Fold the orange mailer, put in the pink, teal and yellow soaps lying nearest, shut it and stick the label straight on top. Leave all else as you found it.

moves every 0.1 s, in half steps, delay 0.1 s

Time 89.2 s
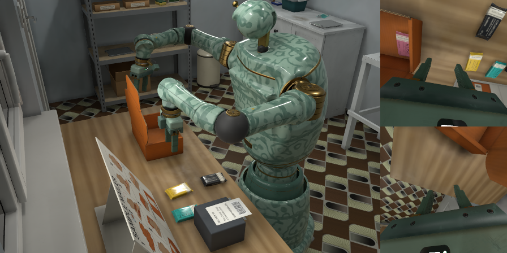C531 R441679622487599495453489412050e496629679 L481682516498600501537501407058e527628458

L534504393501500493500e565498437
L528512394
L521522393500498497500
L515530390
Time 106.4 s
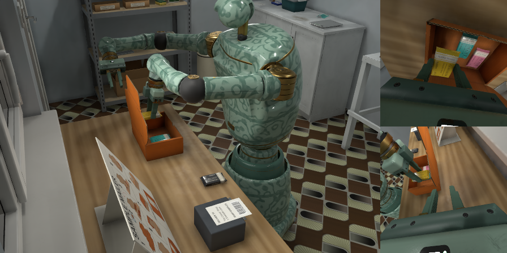C531 R419666605529560426407499463030e461639690 L455685582481598492538499407049e500629522

L500500500
hold
hold
hold
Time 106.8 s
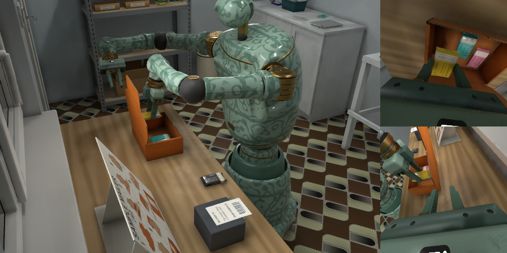C531 R419666605529560425407499463030e461639690 L455685582481598492538499407049e500629522

hold
L500542500
L500582500501500501500
L501586501
L501566501
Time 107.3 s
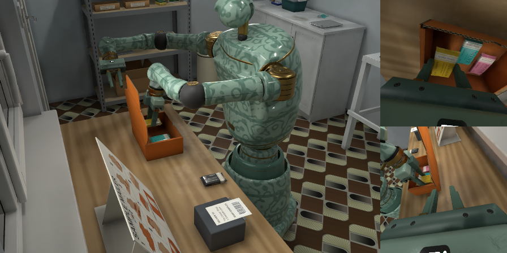C531 R419666605529560426407500463030e461639690 L455697582481598492538500407049e500634522

L501546501
L503532497e503528497
L508516485
L513506474
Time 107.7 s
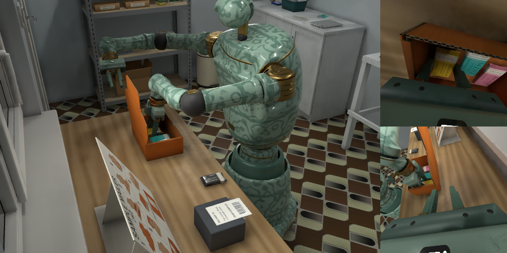C531 R419666605529560426407500463030e461639690 L456707581480598492538500407049e501643521

L510500480
hold
hold
hold
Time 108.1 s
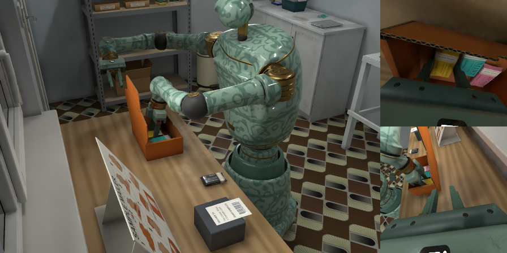C531 R419666605529560425407499463030e461639690 L457707578480598492538500407049e501643518

L500500500500500500510
L500492500500500500507
L501446499
L501398496
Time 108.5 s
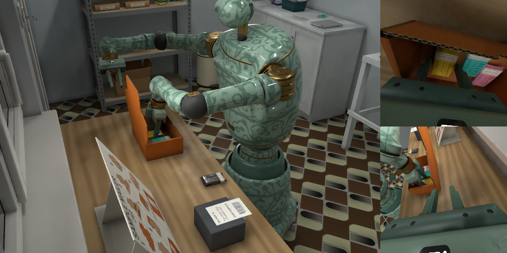C531 R419666605529560426407500463030e461639690 L457702578481598492538500407056e501639518

L505394491
L510416482501500499500e509454478
L519444464506494500500
L530464443511488502500
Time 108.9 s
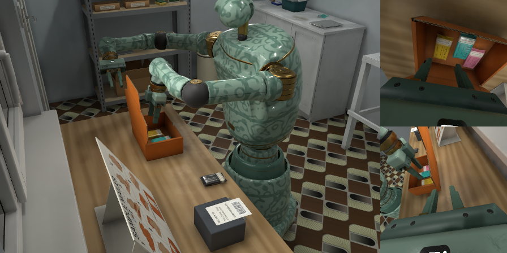C531 R419665605529560425407499463030e461639690 L458685575481598493538501408056e502630515

L540476423517482505497
L547480405523476504500
L551484395526472504497e590534379
L554486390529468504494e610542384
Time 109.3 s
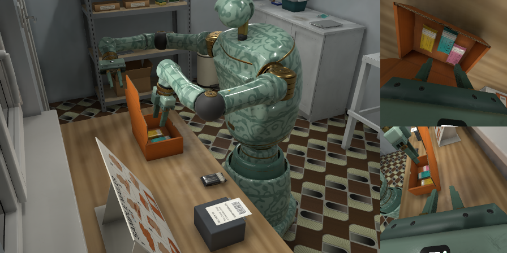C531 R419666605529560425407500463030e461639690 L468679554476597506553518417050e518633488

L549488391531466504500e622540397
L545486396531464501500e624534416
L535486408530464500500
L521484422530466497496
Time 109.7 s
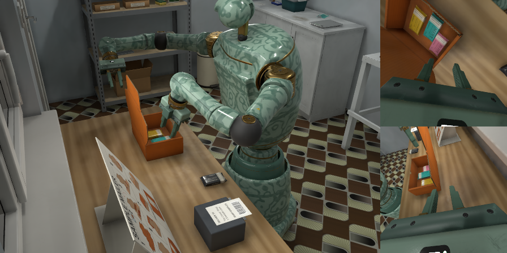C531 R419666605529560425407500463030e461639690 L476677534471594520570535437047e537639472

L509482439531466493500
L500480446533464490500
L493480454540462485500
L488478457546460479497
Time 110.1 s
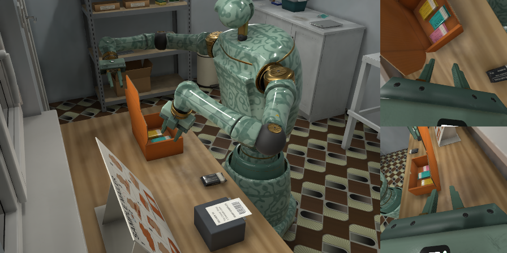C531 R419665605529560425407499463030e461639690 L477672519470588537587542473043e556643465

L484478461548460476500
L478480467548460476500
L472480477547462475500
L465480488547466472500
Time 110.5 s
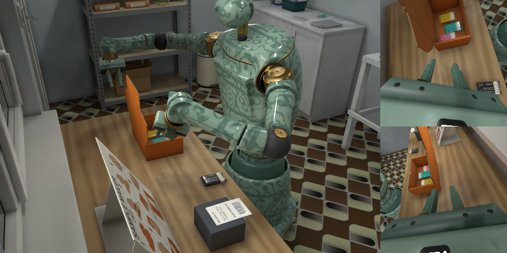C531 R419665605529560426407499463030e461639690 L472668512471576559596526513040e557646465

L456482498548466471500
L452484505545468474500
L469492504529480483500
L490496502
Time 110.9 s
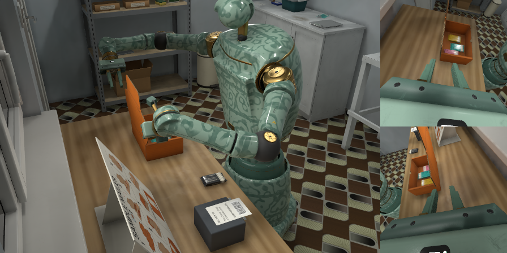C531 R419666605529560426407500463030e461639690 L464665512471561574593500537040e550650468

hold
hold
hold
hold
R500490497 L489498533
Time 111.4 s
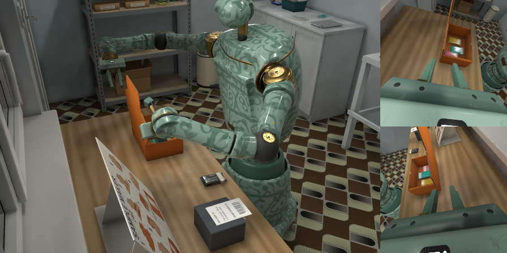C531 R419666605529560426407499463030e461639690 L464665512470560574593500538040e550650468

R498482496 L475498566500500503500
R497484495500498500500 L467498581
R498488493 L466498580
R501490490 L467496575
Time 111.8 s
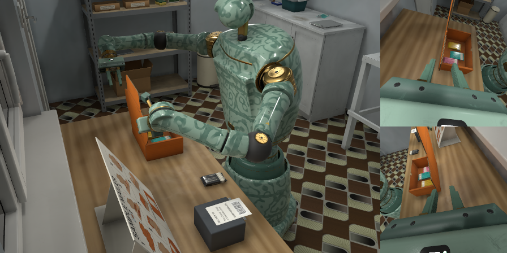C531 R419663604529560426407500463030e460638689 L459664524470560574593500537040e545652471

R502492489 L470496572
R504496487 L479498556
R508502483 L489498539500498500460
R521522465 L498498520
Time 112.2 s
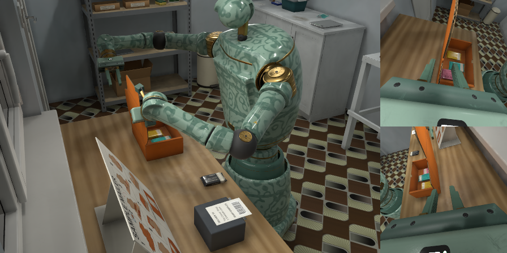C531 R419662601530560426407500463030e459638687 L453664539470560574593500537040e535653476

R536538451500500500504 L502498507
R554530470497500497500
R565508497493500496506
R562498500486500495500
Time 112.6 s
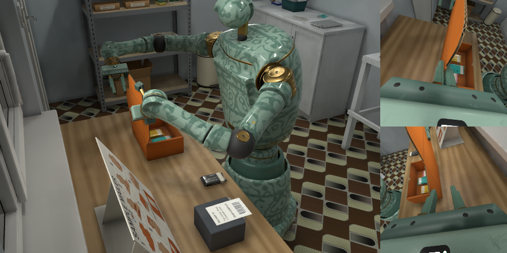C531 R426668594530560426407500462033e460642687 L452664541469560574592500538002e534653477

R553498483480500493507e518514525
R542500465480500490500
R533500454480500490500
R522500452478500491500
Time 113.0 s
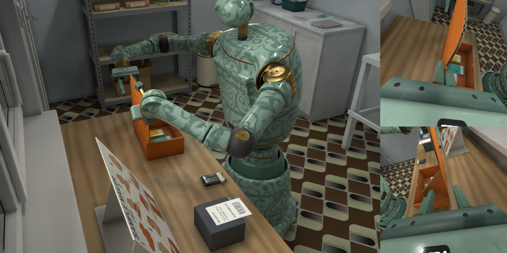C531 R437668590533548418407500463046e464645693 L452664541470560574593500537002e534653477

R513498455480500493488
R512494460484500494500
R511490461488500495474
R506488460
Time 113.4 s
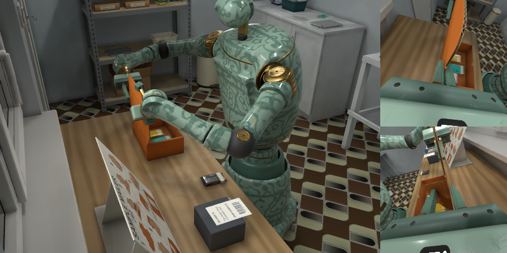C531 R441667581536534413407500462034e463651689 L452664541469560574592500538002e534653477

R504490460 L500500503
R500494476
hold
hold
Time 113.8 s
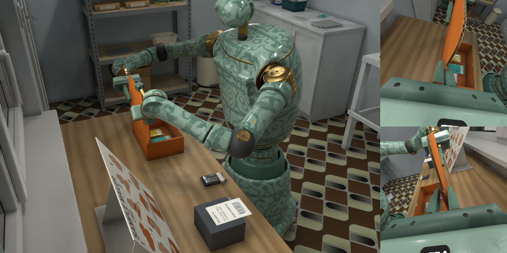C531 R442666573536531412408500462018e460652684 L452664541469560573592500539002e535653477

hold
R500498500499500501482 L503498500501502501524
L505496494
L512494481
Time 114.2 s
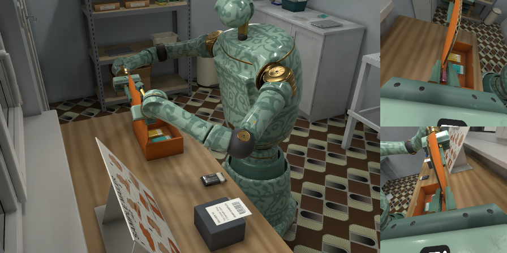C531 R442665573536531412408500462008e460652684 L453664541469560574593500538026e535653477

L519494466500498500500
L528496448
L535498434
L536498427
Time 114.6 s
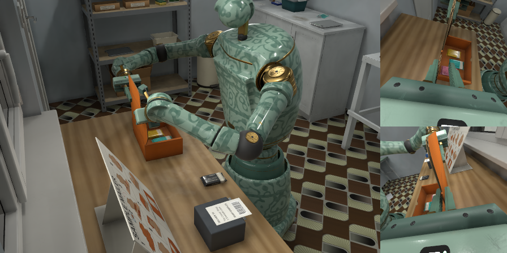C531 R442665573537531412408500461008e460652684 L458663530468560574592501539026e543652472

L531498426500498500500
L520498427
L506502433
L479506454
